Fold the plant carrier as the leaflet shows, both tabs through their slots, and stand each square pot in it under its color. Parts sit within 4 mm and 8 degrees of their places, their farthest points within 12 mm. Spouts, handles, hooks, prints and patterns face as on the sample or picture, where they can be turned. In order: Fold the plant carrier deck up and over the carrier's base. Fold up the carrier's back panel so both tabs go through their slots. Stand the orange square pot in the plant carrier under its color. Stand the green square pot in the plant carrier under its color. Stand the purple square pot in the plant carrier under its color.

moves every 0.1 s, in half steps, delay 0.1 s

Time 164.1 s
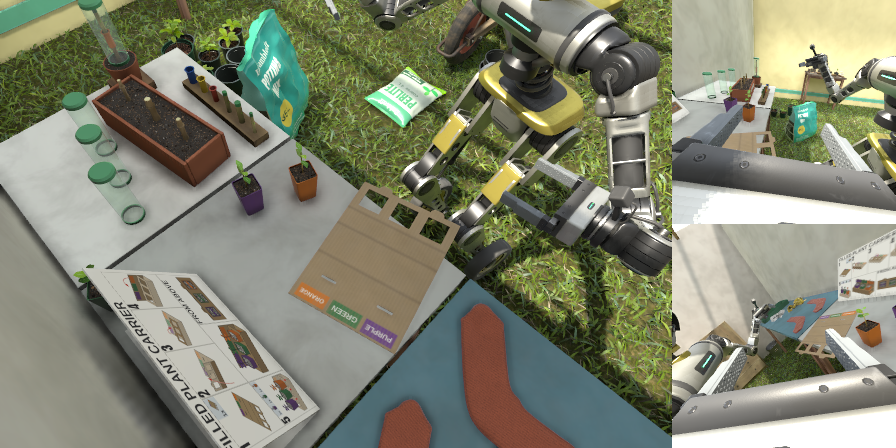C559 R515639480529507405410536475110e541690552 L582650367429507570571512570110e657691373

hold
B505500499
B517500496
B533500493
B546500490
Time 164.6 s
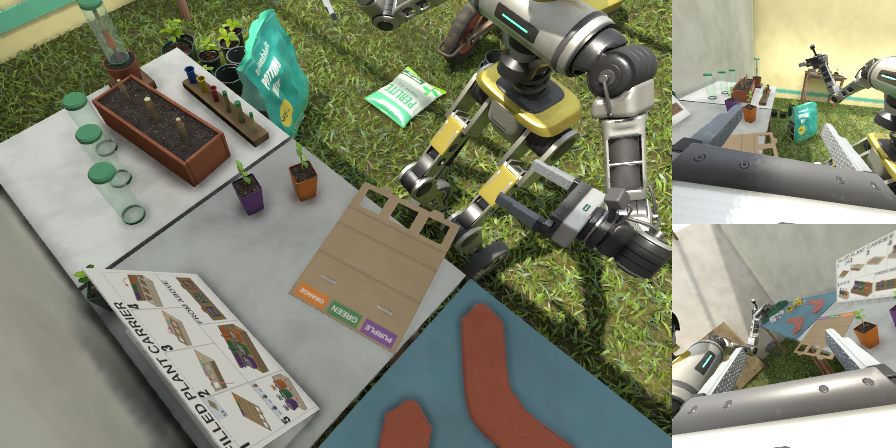C559 R510639477528507404410536476110e536690549 L576650364430507571571512569110e650691369

B554499489
B555499489
B549499490
B537500492
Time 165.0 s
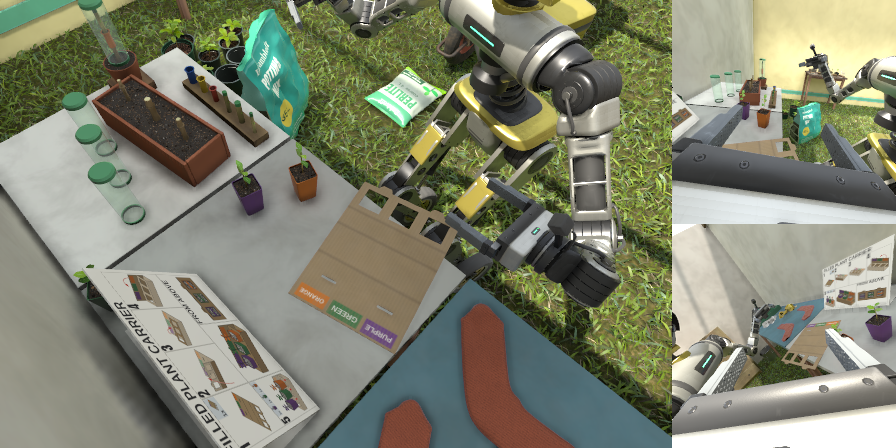C559 R490639469525507404409536479110e520690540 L552651354432507573574511567110e627691356

B522500495
hold
hold
hold
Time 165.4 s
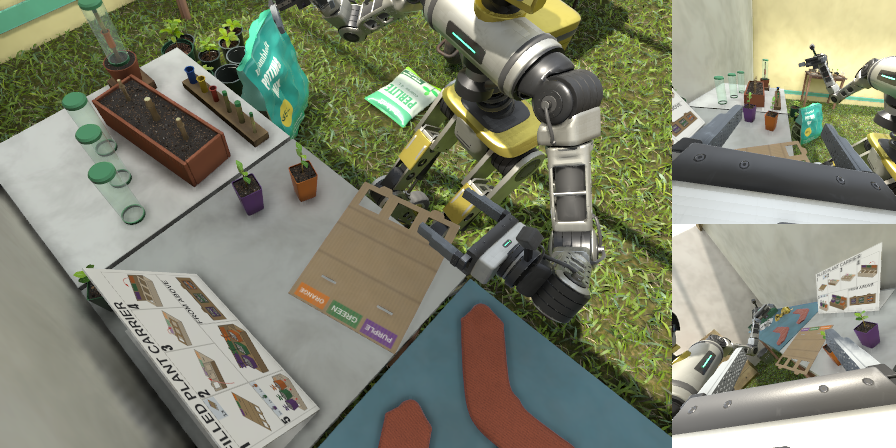C559 R486639467525507403409536479110e515690538 L547650351433507574574512566110e622691353

hold
hold
hold
R506506492504502500500 L496504498500496498480
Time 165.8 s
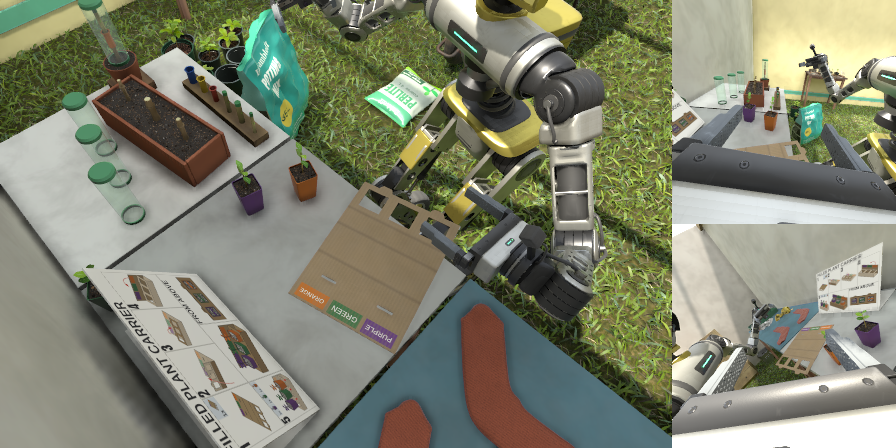C559 R486639467525507403409536480110e516690538 L547650351433507574574512566110e622691353

R512514484508504500500 L492508496500490494500
R525524472514506500500 L486512492502482490500
R533532461520508500500 L480516488502474486500
R541540451526512501500 L474522485502470484500
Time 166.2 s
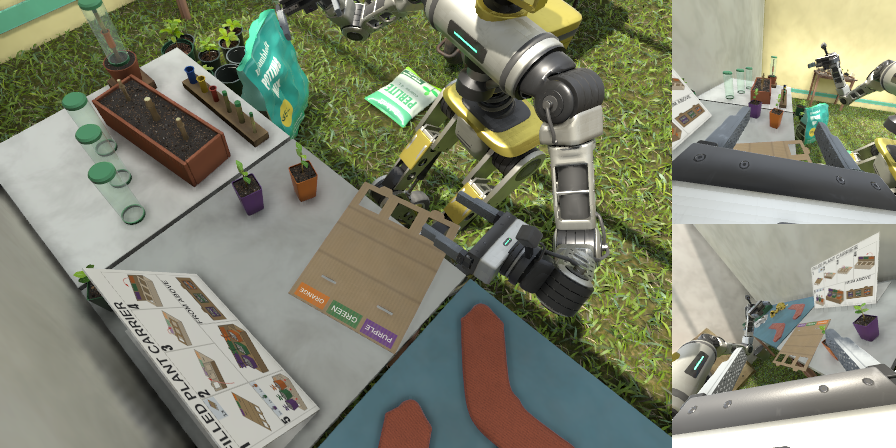C559 R490644462520517404408537487110e517690540 L544653350425511565566506575090e625692355

R545546447528514501500 L474524485502468484500
R547546445528514503500 L474524485504466484500
R543546445530512503500 L476524484504466482500
R527544443530512501500e456458505 L476526484502468482500
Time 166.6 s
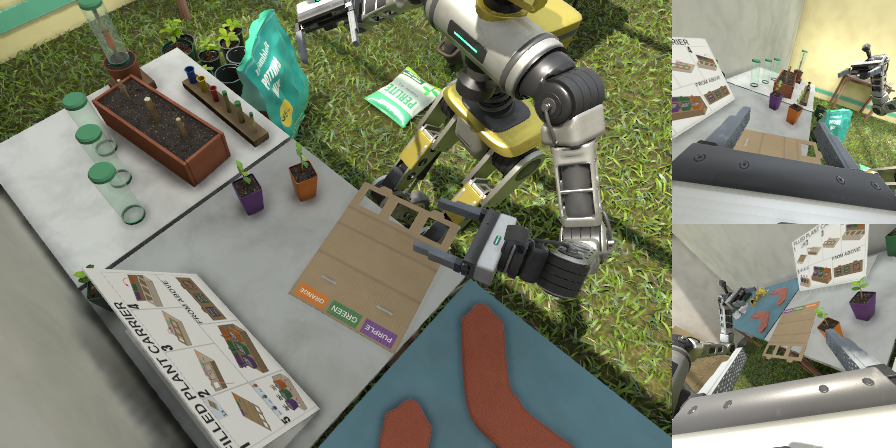C559 R501655448510540409407537506110e516685545 L538659346412521543544496590090e629692357

R511542438528514501500e438456487 L476526484502468482500
R505540432528514501500e425462459 L476524486502468482500
R509540426530514501500e419474424 L476524484502468482500
R524542420530514503500e424492388 L478524484502466482500
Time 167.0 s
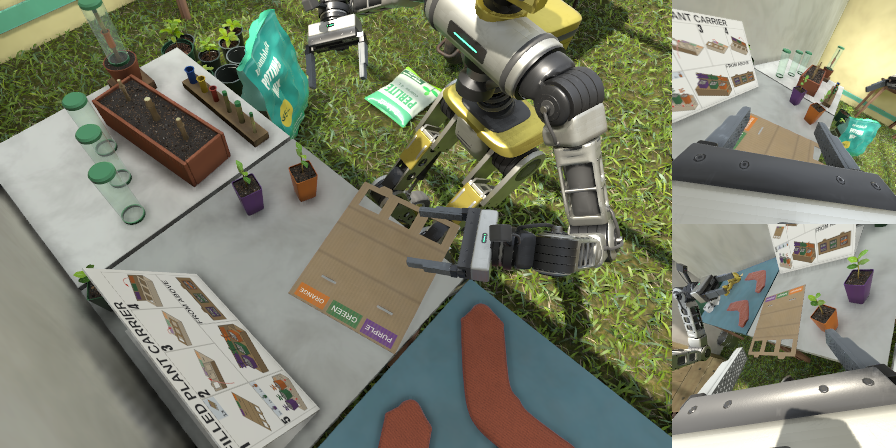C559 R503664433501558418409534523110e502678537 L533664343408533522520490597090e633691357

R540544421530514503500 L480526484504466482500
R557544429530514501500 L480526484504468482500
R569546439530514501500 L480524484502468482500
R579548458528514503500 L480524484502468482500
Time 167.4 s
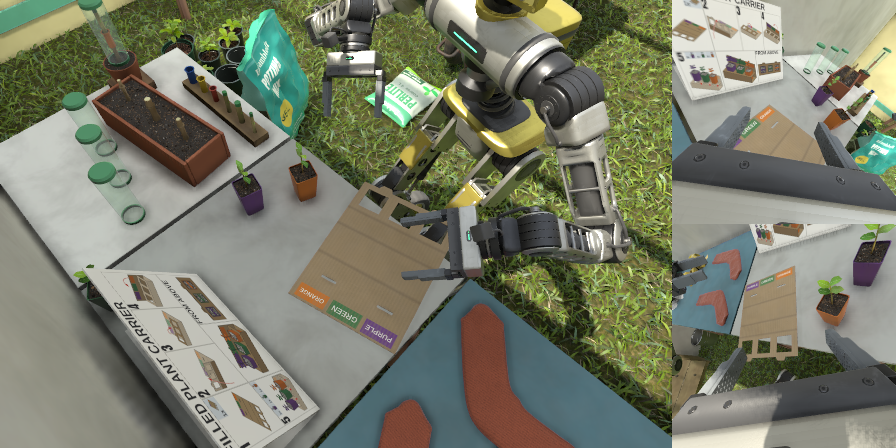C559 R513672420494572431411528537110e491678508 L529669340410543504498487599090e634688355

R582548476528514503500e490480384 L482524484502466484500
R576546483530512501500e486458398 L482524484504466482500
R566546483530512501500e492450402 L482524486504468482500
R559546471530514501500e502450398 L482524484502468482500
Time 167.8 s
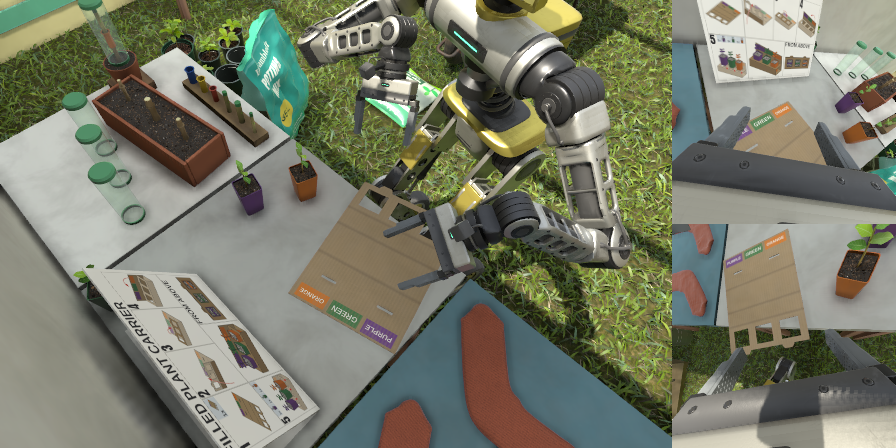C559 R529682415487585449415517550110e489672484 L525674337418555484473487595090e630685350

R553544459530514499500e514448396 L484524484502466482500
R547544453528512499500e522448404 L484524484502466482500
R543542455526512501500e526450414 L484526486504468484500
R535534463522510500500e525456432 L486524488504468484500
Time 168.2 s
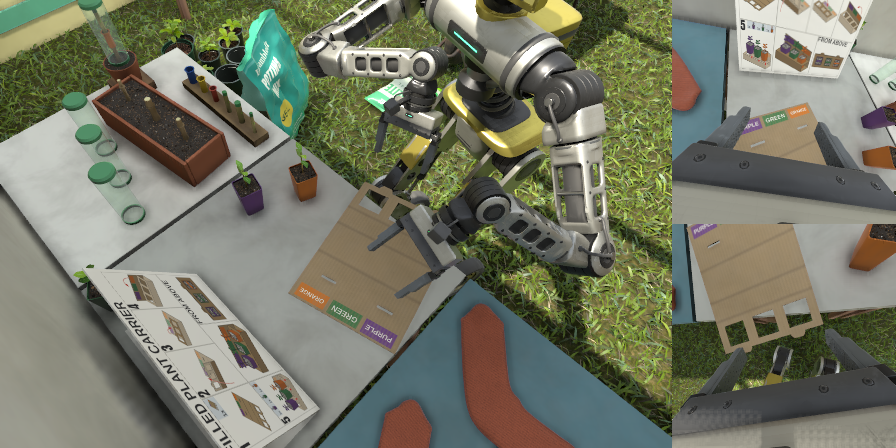C559 R539692406482593469421505561110e493661464 L522679333431565467449490585090e619684346

R527528473516508500500e521466452 L486524488502468482500
R514520482508504498500e511476474 L484522488502468482500e434494491
R506512492e502482490 L484524488502468482500e442484487
L486522488502472484500e454478485
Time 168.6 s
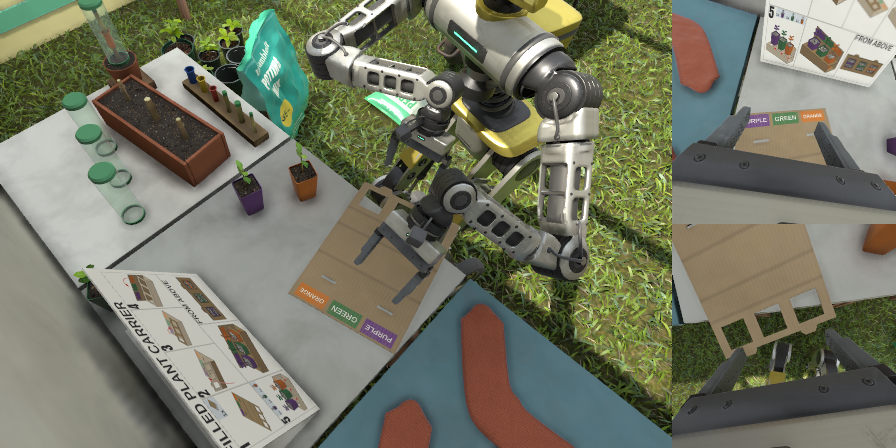C559 R543696402481596477423500564110e496655457 L518684331450573454429496571090e605683345

R500500500500500500500 L488518490502478488500e466478487
L492514492502488494500e482484490
L496510494500494498500e496488492
hold
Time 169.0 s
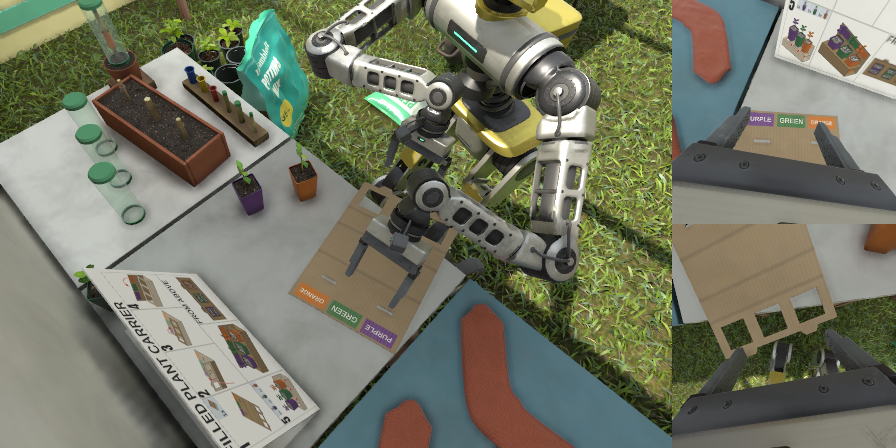C559 R543696402481596477423500564110e496655457 L517688329460576450422500562090e601679342

L498500498500500500500
L498500500
hold
R500502500 L500502500
R504514504504500496500e496492500 L498516494504498496500e502492494
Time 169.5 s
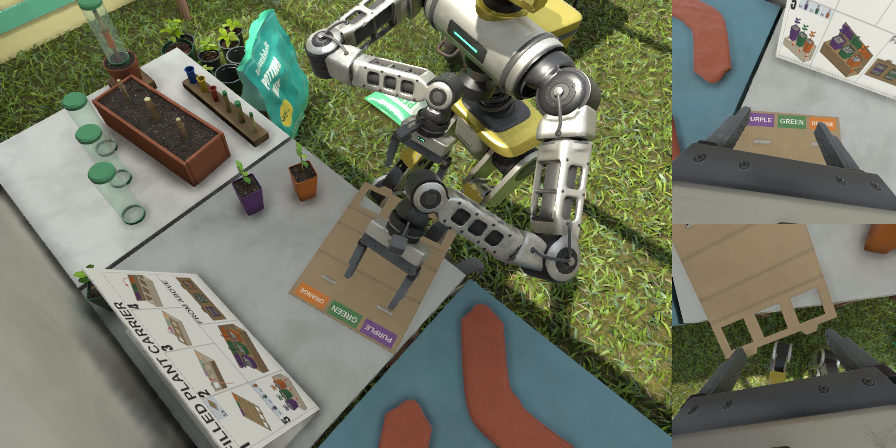C559 R543696402481596477423500564110e496655457 L516688329460576450422500562090e601679342

R506530508508500494500e494488502 L496534488510494492500e500482488
R508550514512500490500e498508506 L492558478518492488500e496478486
R512566520516500486500e500532512 L491576472522488486500e488490496
R514574520520500484500 L491584470524486484500
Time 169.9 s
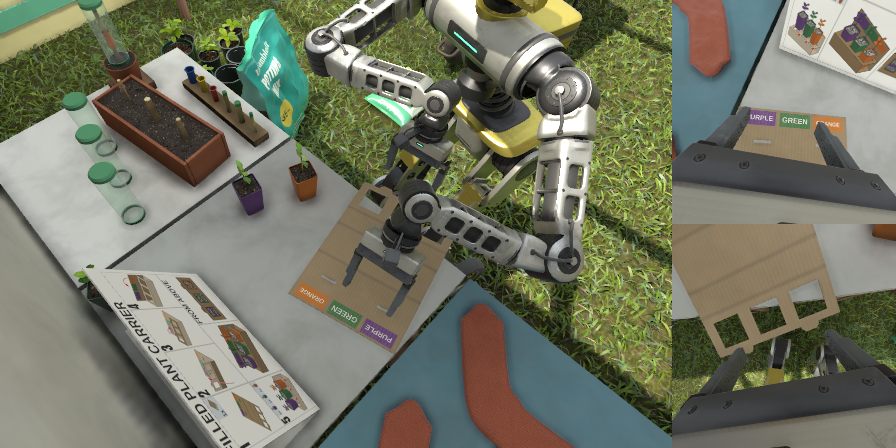C559 R545704404486598484423500564110e496656458 L515697325467583455419500559090e600676340

R510574516518500484500 L489582474524488484500
R506568508516500484500 L490574478518492486500
R500556502514500488500 L494562486512494492500
R496534492508500492500 L498548496
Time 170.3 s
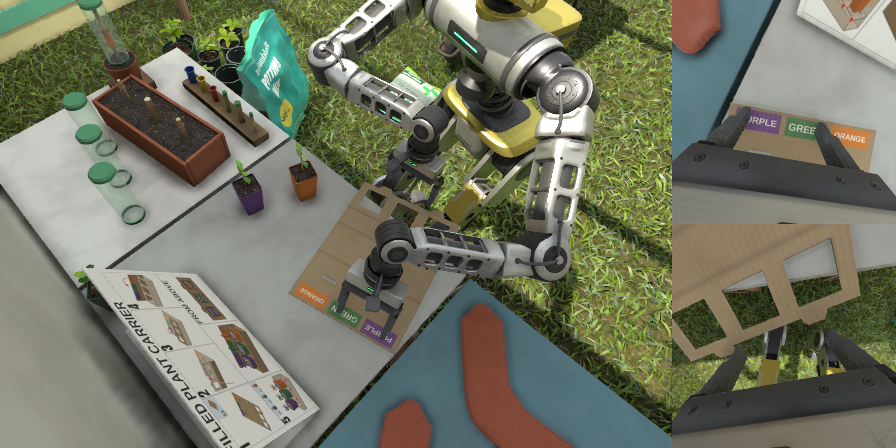C559 R546720407498600498423500564110e497664460 L513715320480592467414500551090e594678343

R494514486504500496500 L502538502
R494494488504500496500 L504526504500500498500
R494482488506500496500 L504526504
R492472486506502494500
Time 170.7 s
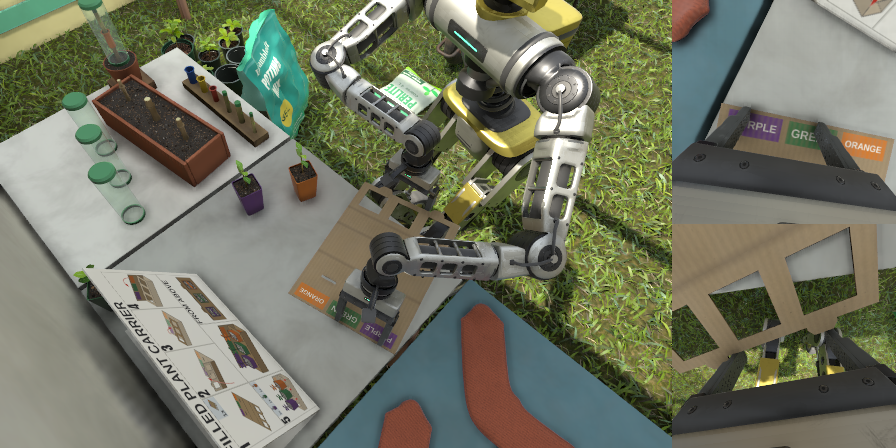C559 R546721406502600502422500563110e498664459 L513718320480592467414500551090e595679344

R490466484508502490500
R488458480510504486500 L506526506
R485454474512504480500
R481454464515504474500
